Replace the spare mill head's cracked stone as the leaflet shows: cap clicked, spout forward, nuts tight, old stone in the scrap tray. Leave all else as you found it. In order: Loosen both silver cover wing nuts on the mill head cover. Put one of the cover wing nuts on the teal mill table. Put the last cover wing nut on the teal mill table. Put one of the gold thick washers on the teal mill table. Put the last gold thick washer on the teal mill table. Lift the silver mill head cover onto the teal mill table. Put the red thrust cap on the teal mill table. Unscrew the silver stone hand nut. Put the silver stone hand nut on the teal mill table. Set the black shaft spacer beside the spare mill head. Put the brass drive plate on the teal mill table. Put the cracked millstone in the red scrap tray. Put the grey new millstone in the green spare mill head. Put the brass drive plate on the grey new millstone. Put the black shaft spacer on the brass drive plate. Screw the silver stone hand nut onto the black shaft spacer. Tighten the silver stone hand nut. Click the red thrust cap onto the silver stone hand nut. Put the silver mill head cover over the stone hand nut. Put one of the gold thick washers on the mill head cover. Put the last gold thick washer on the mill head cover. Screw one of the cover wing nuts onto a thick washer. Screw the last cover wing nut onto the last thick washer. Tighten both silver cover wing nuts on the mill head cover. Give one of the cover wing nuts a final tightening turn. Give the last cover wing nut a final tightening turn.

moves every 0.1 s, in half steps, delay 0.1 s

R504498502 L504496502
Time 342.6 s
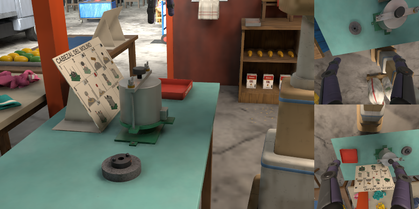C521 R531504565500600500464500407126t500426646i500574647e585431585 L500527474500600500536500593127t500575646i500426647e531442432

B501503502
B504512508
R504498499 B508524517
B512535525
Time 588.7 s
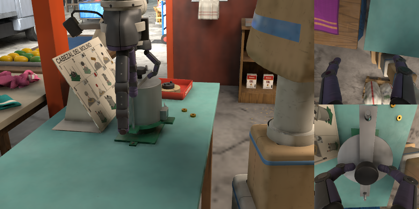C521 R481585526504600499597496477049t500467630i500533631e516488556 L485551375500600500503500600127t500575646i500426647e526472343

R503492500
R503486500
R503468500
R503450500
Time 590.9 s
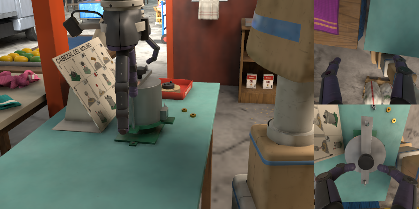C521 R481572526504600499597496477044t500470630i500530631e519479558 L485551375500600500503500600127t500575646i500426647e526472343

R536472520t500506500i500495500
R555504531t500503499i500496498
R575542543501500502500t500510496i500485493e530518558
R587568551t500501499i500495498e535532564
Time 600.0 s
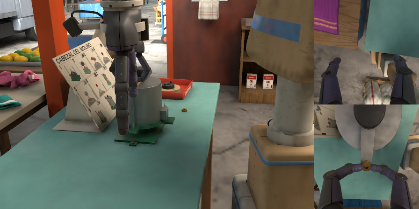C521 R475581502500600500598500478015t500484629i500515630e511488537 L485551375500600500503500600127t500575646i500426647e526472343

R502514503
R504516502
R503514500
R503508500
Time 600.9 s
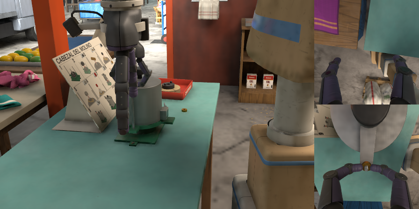C521 R475585502500600500598500478015t500483629i500515630e510491536 L485551375500600500503500600127t500575646i500426647e526472343

R502496503t500499500i500501500
Rt500497500i500503500
R504494502t500495500i500505500
Rt500493501i500507500
R503490500t500496500i500505500
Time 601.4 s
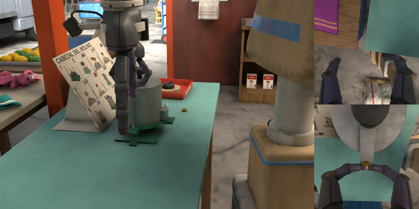C521 R475585502500600500598500478023t500479629i500519630e510490537 L485551375500600500503500600127t500575646i500426647e526472343

R502468503
R507442505
R536434520
R567442536t500500501
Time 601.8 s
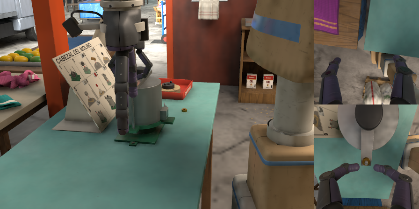C521 R478576503500600500598500478030t500476629i500523630e512484541 L485551375500600500503500600127t500575646i500426647e526472343

R593468556
R607494571
R610514581
R602524587
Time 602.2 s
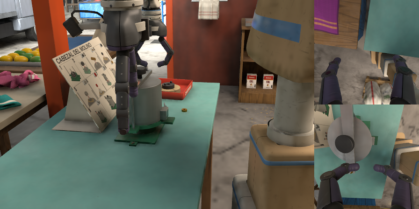C521 R495572514499600500598501478030t500476630i500523630e517481556 L485551375500600500503500600127t500575646i500426647e526472343

R590536594
R581548599
R565556602
R553564606e576542577
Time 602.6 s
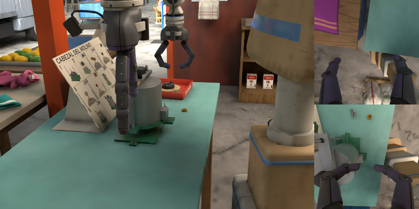C521 R514583537500600499598500478030t500476630i500523630e534489581 L485551375500600500503500600127t500575646i500426647e526472343

R539570604
R528578603
R522586595e563556537 Le497500505
R517596586
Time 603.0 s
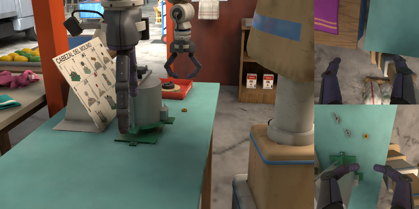C521 R520599558501600499598499478030t500476630i500523630e549500592 L485551375500600500503500600127t500575646i500426647e526472343

R512606564e522554508
R508608545e497556492
R505586522
R501560507
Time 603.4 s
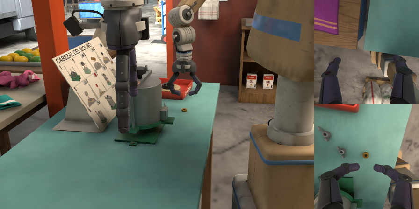C521 R522621569501600500598499478030t500476630i500523630e550510592 L485551376500600500503500600127t500575646i500426647e526472343

R499532498
R500516497
R502504496
hold
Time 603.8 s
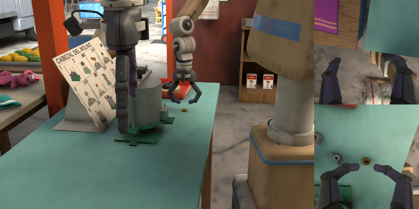C521 R521626569501600500598499478030t500476630i500523630e549513591 L485551375500600500503500600127t500575646i500426647e526472343

R502498499
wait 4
R500498497
R499496496
R499496496
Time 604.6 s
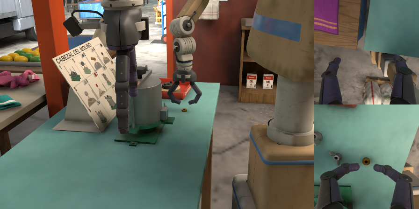C521 R521626569500600500598500478030t500476630i500523630e549513591 L485551375500600500503500600127t500575646i500426647e526472343

hold
hold
R503516498
R503534498
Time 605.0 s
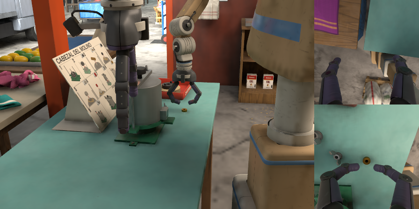C521 R521627568500600500598500478030t500476630i500523630e548514590 L485551375500600500503500600127t500575646i500426647e526472343

R502538499
R502528499501502502500
R502514499
hold
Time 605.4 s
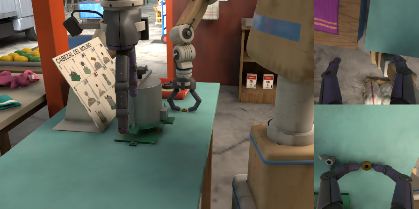C521 R521634568500600500597500477030t500476630i500523630e546517588 L485551375500600500503500600127t500575646i500426647e526472343

hold
Ri500500501
Rt500505500i500496501
hold
Ri500495500
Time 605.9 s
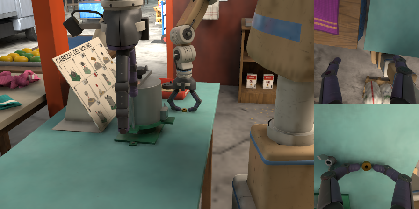C521 R521634568500600500597500477024t500480630i500521630e546518588 L485551375500600500503500600127t500575646i500426647e526472343

Rt500502500i500495500
Rt500502500i500495500
Ri500496501
Rt500498500i500500501
Rt500502498i500495497
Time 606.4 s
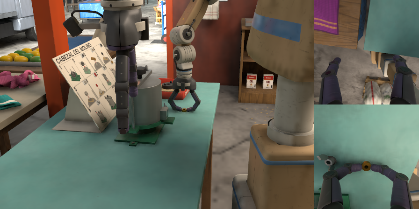C521 R521634568500600500597500477018t500481630i500516630e546518588 L485551375500600500503500600127t500575646i500426647e526472343

Rt500507496i500489494
Rt500510495i500486492
Rt500508496
Rt500509496i500486493
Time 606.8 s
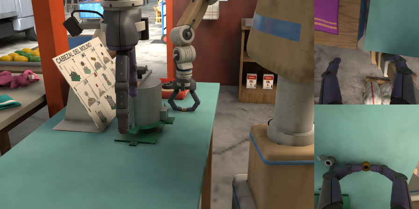C521 R521634568500600500597500477015t500483629i500514629e546518588 L485551375500600500503500600127t500575646i500426647e526472343

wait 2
Rt500509496
hold
R502496499
R502490499
R502468499
R500442500
R492412493
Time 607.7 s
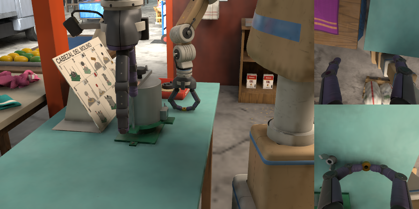C521 R521631568500600500597500477015t500483629i500515630e547516589 L485551375500600500503500600127t500575646i500426647e526472343

R482392486
R467384480
R455384475e478448495
R443392466e457452481
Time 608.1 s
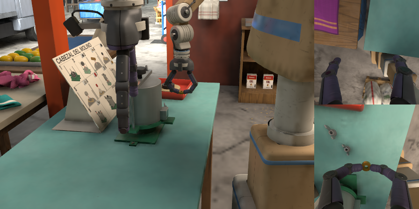C521 R517611566499600500597501477015t500483629i500515630e551507592 L485551375500600500503500600127t500575646i500426647e526472343

R435398463e448452473
R429400459
R429402459e441448458
R432406459e443436451
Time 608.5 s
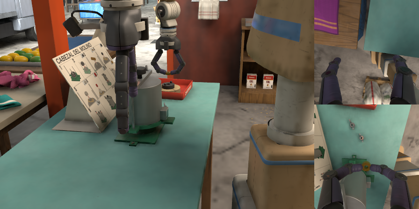C521 R502588558499600500597501477015t500483629i500515630e540494586 L485551375500600500503500600127t500575646i500426647e526472343

R435414463e447434445
R445444469e455454449
R457476475
R476510486
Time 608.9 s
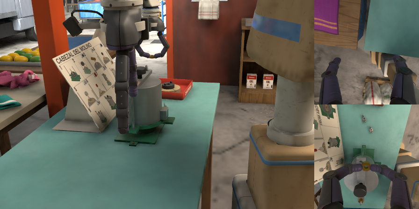C521 R490574551500600500597500477015t500483629i500515630e533485579 L485551375500600500503500600127t500575646i500426647e526472343

R489526493
R499524498
R502514499
R502504499
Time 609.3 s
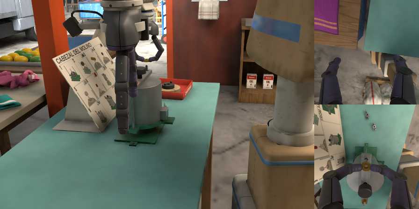C521 R486578549500600500597500477015t500483629i500515630e529487575 L485551375500600500503500600127t500575646i500426647e526472343

hold
hold
R503498500
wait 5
R503498500
hold
hold
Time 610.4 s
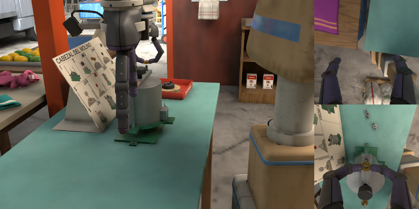C521 R486579549500600500597500477015t500483629i500515630e529487575 L485551375500600500503500600127t500575646i500426647e526472343

hold
R504500499
R503506498
R502512499
R502514499
R503508500
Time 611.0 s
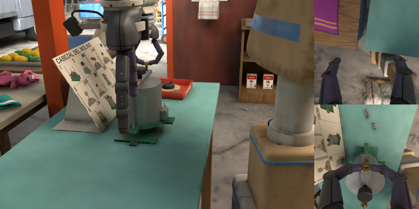C521 R486580549500600500597500477015t500483629i500515630e528488575 L485551375500600500503500600127t500575646i500426647e526472343

hold
hold
hold
R502504499
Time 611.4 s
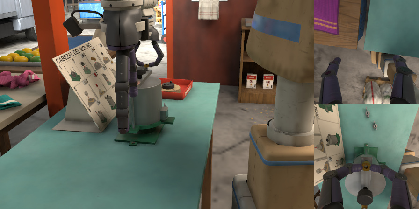C521 R486582549500600500597500477015t500483629i500515630e528489575 L485551375500600500503500600127t500575646i500426647e526472343

R502512499
R503516500
R503514500
Ri500485492
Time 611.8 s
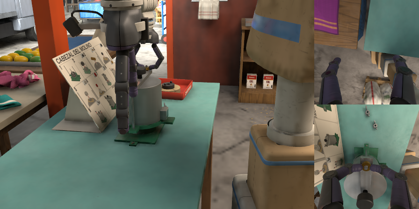C521 R486585549500600500597500477015t500483629i500515630e527491575 L485551375500600500503500600127t500575646i500426647e526472343

hold
R503498500
hold
Rt500507497i500488494
Rt500502499i500496498
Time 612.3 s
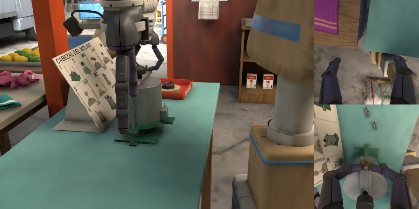C521 R486585549500600500597500477015t500483629i500515630e527491575 L485551375500600500503500600127t500575646i500426647e526472343

R503496500t500499500i500501500
Rt500497500i500503500
R502494499t500495500i500505500
Rt500492500i500508500
R503492498t500495500
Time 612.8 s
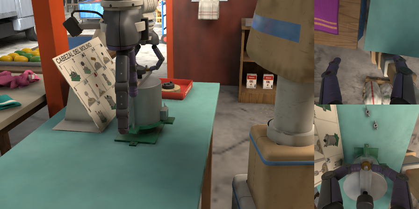C521 R486585549500600500597500477021t500480629i500518630e527491575 L485551375500600500503500600127t500575646i500426647e526472343

R504476499t500498501
R505462506
R510478533500498500500
R517508563
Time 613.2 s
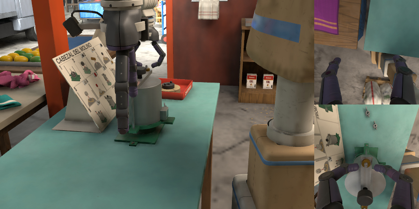C521 R486581550500600500597500477033t500475630i500524630e529489575 L485551375500600500503500600127t500575646i500426647e526472343

R522536592
R526552607
R528560610500500500500
R528566606
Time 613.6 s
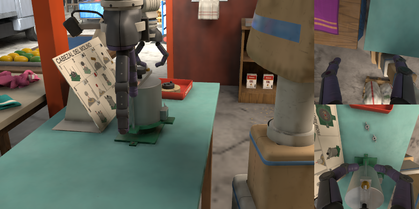C521 R491589569500600500598500478033t500475630i500524630e537494584 L485551375500600500503500600127t500575646i500426647e526472343

R525582595
R521598578
R513610551
R510612528e482582474
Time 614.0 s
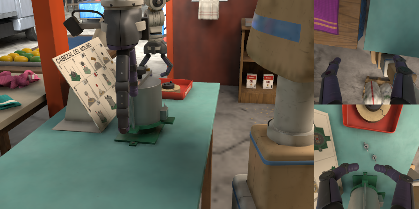C521 R495604586501600499598499478033t500475630i500524630e539502586 L485551375500600500503500600127t500575646i500426647e526472343

R506590511
R503560500
R499530496
R502514496
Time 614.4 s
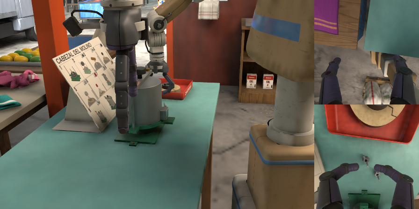C521 R496623591501600500598499478033t500475630i500524630e536515581 L485551376500600500503500600127t500575646i500426647e526472343

R502504496
R502500496
hold
hold
